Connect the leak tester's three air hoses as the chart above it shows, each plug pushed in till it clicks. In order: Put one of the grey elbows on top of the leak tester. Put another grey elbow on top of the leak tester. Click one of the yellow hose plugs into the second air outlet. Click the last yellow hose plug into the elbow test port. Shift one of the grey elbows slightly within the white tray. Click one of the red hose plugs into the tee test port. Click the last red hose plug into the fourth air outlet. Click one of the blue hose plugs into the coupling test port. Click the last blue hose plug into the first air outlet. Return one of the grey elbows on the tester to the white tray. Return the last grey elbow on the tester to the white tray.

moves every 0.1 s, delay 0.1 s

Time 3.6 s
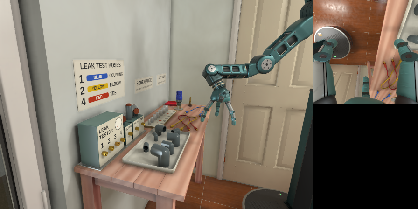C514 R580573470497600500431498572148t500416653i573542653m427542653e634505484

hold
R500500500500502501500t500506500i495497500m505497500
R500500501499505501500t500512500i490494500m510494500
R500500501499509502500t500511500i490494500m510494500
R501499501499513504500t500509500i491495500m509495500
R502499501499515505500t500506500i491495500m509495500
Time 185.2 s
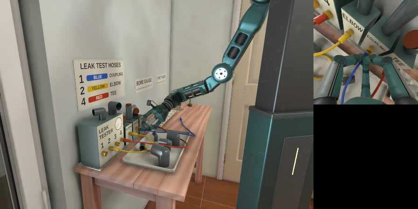C514 R485587474428569503511507599001t500487650i500500643m488507650e578515463

R487499505t499511494i502501503m513487490
R487499506t500506498m510494494
Rt500502500i507504506m505497498
Rt500500501i508505506m503498499
hold
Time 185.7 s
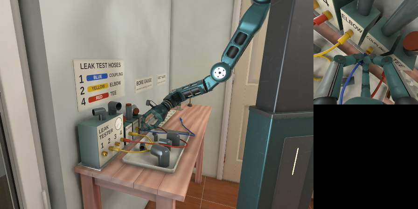C514 R484587474428570502510507599004t500486650i503502646m488507650e576514463

Rt500501500
Rt500503499i500500501m504498498
R499499501i499499500
R500499500500500501500
R501500500499498499500
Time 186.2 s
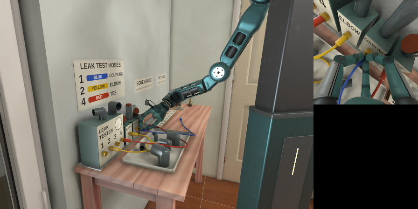C514 R482586475428569503511507599008t500486651i508504650m488507650e575513464

R501499501498496496500t500504499i498499499m505497498
R501498501498496495500t500505498i497498498m506496497
R500498501498496495500t500506498i496498498m508496497
Rt500507497i496498498m509495496
Rt500508496i496498498m510494495
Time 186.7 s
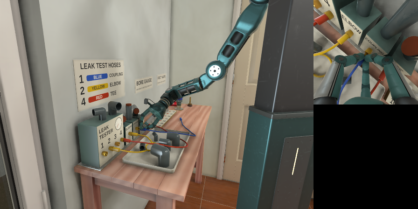C514 R483586475433574496505510599004t500487651i504503648m488507651e572512466

R500500500500500499500t500507497
Rt500506497i499500500m509495496
Ri501500501m508496497
Rt500505498i501501501m507496497
R500499500499502498500t500504498i502501501m506497497
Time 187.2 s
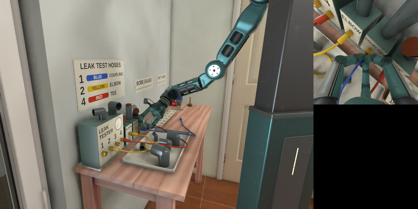C514 R483586475433574496505510599003t500487651i503502648m489507652e572511467

R500499500499505496500i502501501m505497497
R499499500499504497500t500504498i502501501
Ri502501501m504498498
R499499501t500503499
R498500501
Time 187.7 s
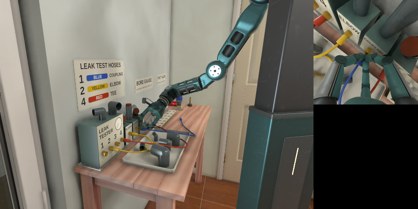C514 R483586475436577498510511599005t500487651i506503649m489507652e572512466

R498499501
hold
Rt500505498i499499500m506497497
Rt500504499i500500501m504497498
Ri499500500m505497498
Rt500504498m506497497
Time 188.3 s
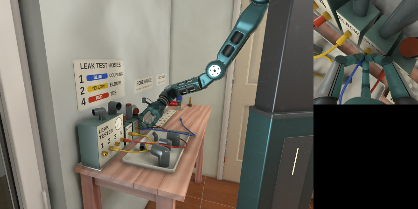C514 R482585475436577498510511599006t500487652i506503650m489507652e572512466

Rt500505498i498499499
R503500499i499499499
R507498497
R512493495t500504499i501501501m505497498
R517487495501500500500t500503499i503501502m504498499
R522486501504498501500
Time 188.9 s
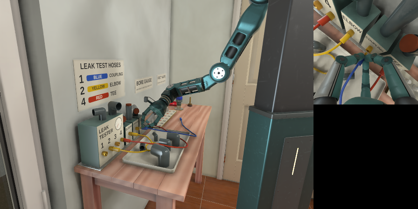C514 R486583474436577498510511599005t500487652i505503649m489507652e576514464

R526488510507496502500t500502499i502501501m503498499
R528492520510494503500i502501501
R528495526513492503500t500501499i502501501m502499499
R528497529514492503500i502501501
R527499529514494502500m501499499
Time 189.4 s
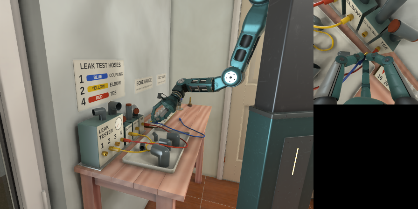C514 R500578483432573505499493600008t500486653i508505651m488507653e590518459

R527504528513496501500
R525508527511498500500i501501500
R524511527509500498500m502499499
R522514528508501497500i500500499m503498498
R521515526507502497500t500503499i498499499m504498498
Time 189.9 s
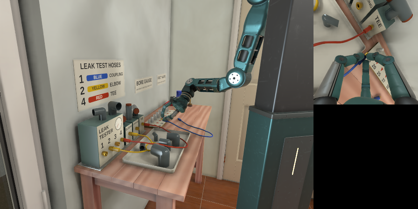C514 R515581499432571516494472596009t500486652i510506651m488507652e595519459

R519516524506502497500m504497498
R514518518
R509519513502501499500i499499500
R505520508
R502518506
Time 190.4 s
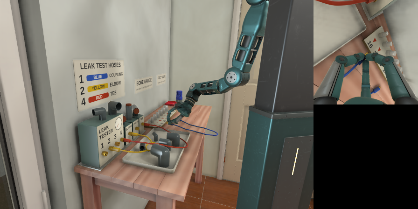C514 R523591509434572523495465594007t500487652i508504651m489507652e595519462

R501515503
R500510501i501500500m503498498
R500505500t500502500m502499499
Rt500501500i502501501
hold
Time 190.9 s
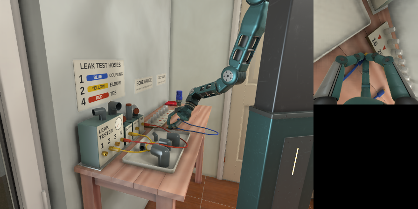C514 R523597511434572523495465594007t500487653i508505651m488507652e593518466

hold
Rm501499499
Rt500501500m501500500
Rt500499500m499500500
Rt500498500i501501500m499501500
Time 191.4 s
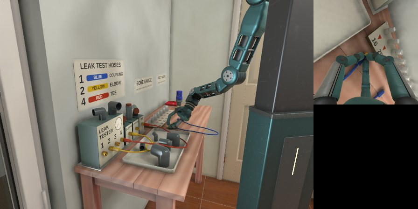C514 R523597511434572523495465594008t500487653i509505651m488507652e593518466

Rt500497500i502501500m498501500
Rt500497500i503502500m498501500
Rt500493500i506503500m494503500
Rt500491500i510506501m489506500
Rm488507500
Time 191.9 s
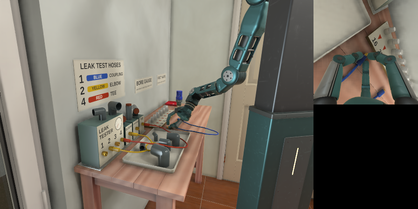C514 R523597511434572523495465594019t500480653i513508651m484509652e593518466

Rm495503501
Rm500500501
Ri502501500
Rm502499500
R500499500
R500498500
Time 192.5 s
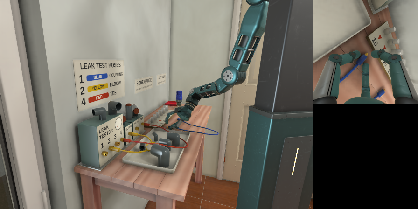C514 R523597511434572523495465594033t500475653i521512652m478513653e593518466

hold
R502498499
R505496498
R508494497
R510493496
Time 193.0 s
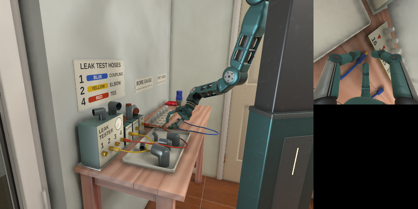C514 R524595510434572523495465594033t500475653i522513652m478513653e594518465

R512493495
R508496497
hold
hold
hold
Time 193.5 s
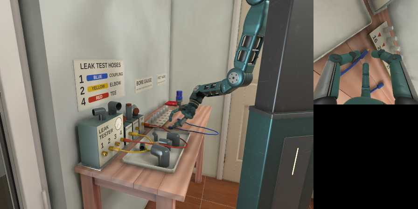C514 R528593509434572523495465594033t500475653i522513652m478513653e597519461

R500500500
R500501500500501500500t500502499i498499499m502499499
R499503501500503500500t500506498i493496498m507496497
R497505502500504499500t500502499i499499499m502499499
R495507503500504499500t500505499i495497498m506497498
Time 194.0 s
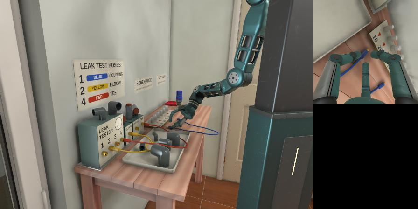C514 R528594509435572525497465594025t500479651i518510651m482510651e597519461

R494508503500503500500t500499501i502501501m498501501
R495508501t500502500i497498500m502499500
R496506501t500500501i502501502m499501502
R498503501t500503501i498499501m502499501
R500502500t500503501i498499501m502499501
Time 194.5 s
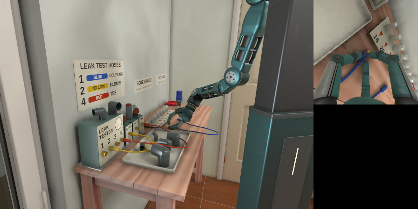C514 R525598510436572527501465594023t500480652i517510652m483510652e595519463

Rt500504500i496498500m504498500
R500502500t500501500i499499500m501499500
Rt500505498i494496497m507496497
R500502501t500508496i490494494m512493493
R500503501t500511494i487492492m515492491
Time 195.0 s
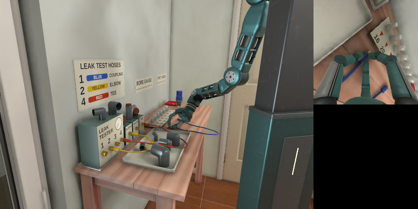C514 R525598510436572527500465594014t500485652i512507651m486508652e595518463

Rt500510495i491495495
R500503500
Rm514492493
hold
hold
R501496500
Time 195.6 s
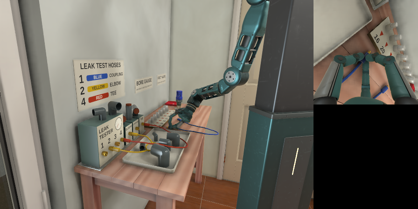C514 R525598510436572527501465594009t500486651i507504648m486508652e594518464

R500488500
R498478498t500509496i498499499m511493493
R497470494500498501500t500507497i502501501m509494495
R492465484500493503500m509494495
R485465475500490505500t500508496m510493494
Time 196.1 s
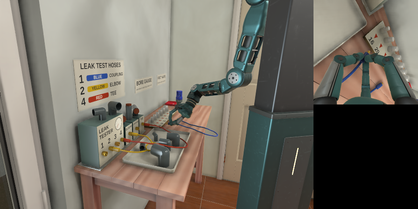C514 R524590509436572526499465594008t500485652i505503647m486508652e597519459

R479475466496493505500t500510496i499499500m511492494
R474486460490497505500t500511495i497498498m512491493
R472496457486501505500i496497498m513491492
R471501457484504505500m513491492
R471504457482506504500i498498499m512491493
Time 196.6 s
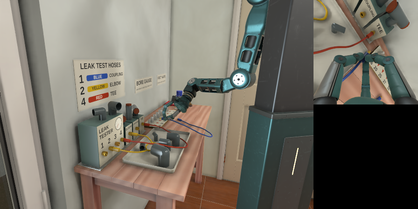C514 R512578490428568512494477597008t500485652i506503647m486508652e599520454

R470505459482505503500i499499499m512491493
R470508469486504502500t500510495i499499500m511491493
R471510482490503501500i500499500m511491493
R475510495494502500500m511491493
R481509502t500509496m510491494
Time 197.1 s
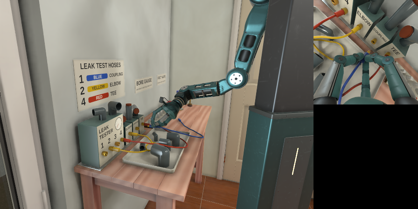C514 R496582470426567500503504600007t500485652i505503647m486508652e592519456

R490505503t500508496i502501501m508492495
Rt500506497i504502502m506493496
Ri504502502m506493496
Ri501500500m507493495
Rt500505498i501501501m505495497
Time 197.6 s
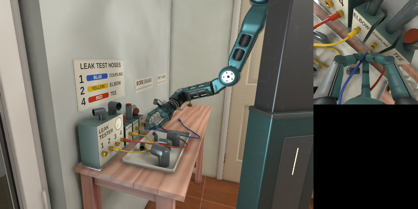C514 R491584471426567499504506600010t500485652i508505649m486508652e586518459

Rm505494497
Rm505494497
Rm505494497
Rm505494497
Rm505494497
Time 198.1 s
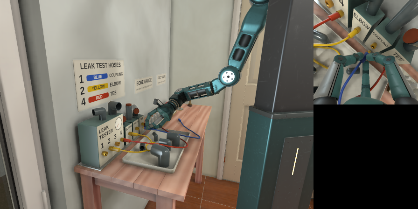C514 R491584471426567499504506600011t500485652i509505650m486508652e586518459

R496502502m505494497
R491504504499499499500m505494497
R489504505m505494497
R491504504500499499500m505494497
R493502503m505494497
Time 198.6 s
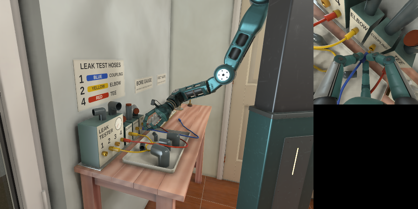C514 R488586473427568498503506600011t500485652i509505650m486508652e581516462

R494500502m505494497
R494500502m505494497
R495500502m505494497
R496500502m505494497
Rt500506497i499499499m506494496
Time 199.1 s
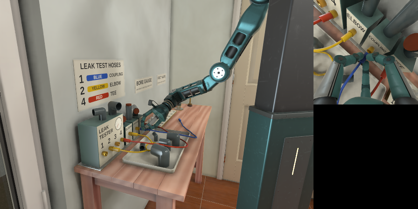C514 R485586474427568497502506600011t500485652i509505650m486508652e576514464

Rt500507497i498499499m507493496
Rt500508496i496498498m508492495
Rt500510496i495497497m510490494
R497499501499502499500t500511495i494497496m512489493
R497498501499503497500m512489492
R496498501499504496500m512489493
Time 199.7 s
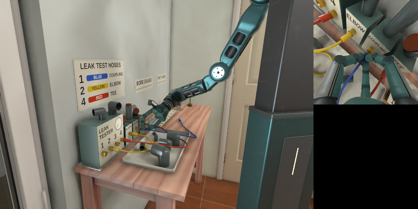C514 R485586474427569497503507600008t500485652i506504648m486508652e576514465

R496499500499505496500i497498499m511489493
R496499501499504498500m511489493
Ri498499499m511489493
Rm511489493
Ri499499499m511489493
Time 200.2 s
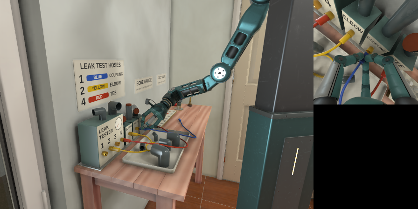C514 R484586473431573500509509599007t500485652i505503647m486508652e577514463

Rm511489493
R498500501m511489493
R500500500m511488493
R501500500501501502500m511488492
R502501500502502505500i499500500m510489493
Rt499508496i504502502m507491495
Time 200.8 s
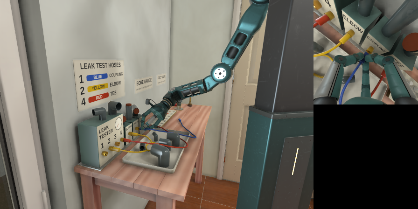C514 R485586473430572501510508599007t500485652i505503647m486508652e578515463

R501500500501501502500m507491495
R500500500500500501500i501501501m507492496
Rt500505498i501501501m505494497
Rm506494497
Rt500506497m507494496
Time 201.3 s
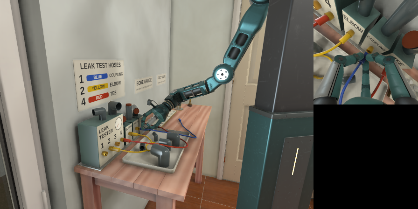C514 R485586473427569503510507599010t500485652i508505649m486508652e579515462

Rt500508496i498499499m508492495
Rt500505497i501500500m506494497
R499499500m506494497
R498499500m506494497
R498500500t500506497m506494496
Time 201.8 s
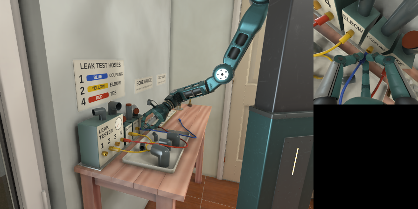C514 R485586473427569503511507599011t500485652i508505649m486508652e579515462

Rt500507497i498499499m508493495
R497500501501500501500t500508497i496498498m509492495
R496501501501500502500t500509496i495497497m510491494
R497500502501500503500t499510495i495497497m511490493
Rt499511495m512489493
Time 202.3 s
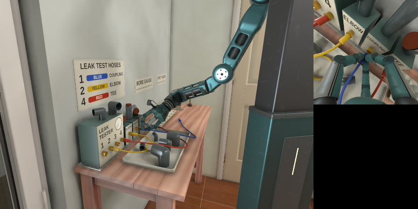C514 R485586473427568503510507599008t500485652i506503648m486508652e579515462

Rt499511495m512489492
R497500501500501500500t499511495m512489492
Rt499511495m512488492
Rt499511495m512489493
Rt499511494i497498498m513488492
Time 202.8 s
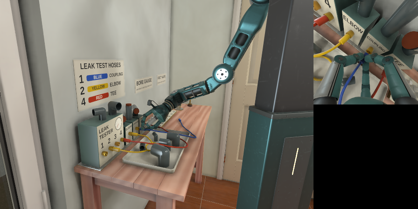C514 R485586473426567503510507599007t500486651i505503647m486508651e579515462

Rt499518490i489493492m521484485
R496500502t499521488i485491489m524482482
R495500502500500501500t499521488i485491489m525481481
Rt499520488i487493490m524482481
R494500503501500501500t499518489i491495493m521483484
R493500503501500501500t499515492i496498498m517485488
R492500503t499511494i501501502m512488491
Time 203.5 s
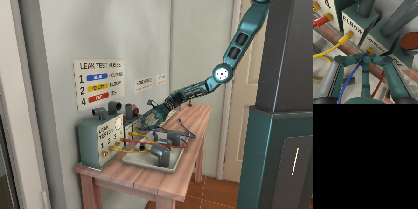C514 R484586473425566503510506599003t500487651i502501644m487507651e578515462

R493500503501501502500t499511495i503502503m512488492
R493499503t499507497i509505506m507491495
Rt499506497m507491496
Rt499508497i501501501m509491495
Rt499508496i496498498m510491494
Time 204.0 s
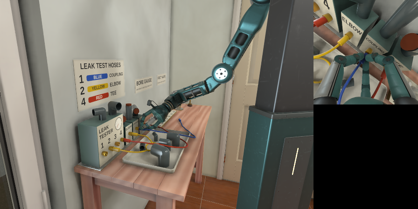C514 R483586474424565504510506599010t500486651i508505649m486508652e578515462

Rt499509495i494497496m511490493
R493500504501499502500t499510495i495497497m512489493
R493500504501497503500t499511495m513489492
R493500505502497504500t499511495m513488492
R492500506502497504500t499512494i497498498m514487491
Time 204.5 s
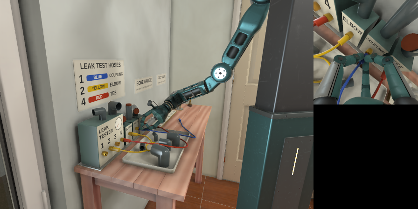C514 R483586474423564502508506600006t500486651i504503647m486508651e577514463

R490500506502498504500t499513494i495497497m514487491
R488499506t499513493i494497496m515486490
R486498506t499514493i494496496m516485489
R484498507
R484498507
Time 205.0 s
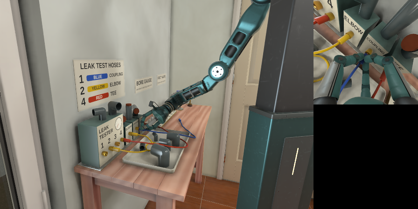C514 R483587474421562500504504600005t500487651i504502646m487508651e574513466

hold
hold
R492499503i494497497
R497500501
R499500500
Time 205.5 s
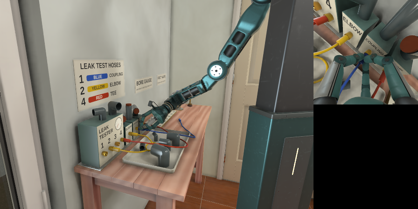C514 R482586474421561500504504600005t500487651i503502646m487508651e573512466

R500500500500500500500t500510496i495497497m514492493
R501500500t500503499i498499499m505497498
Rt500500499i501500500m500500499
R501500499t500499499i502501500m499500499
Rt500499499i503502500m499501499
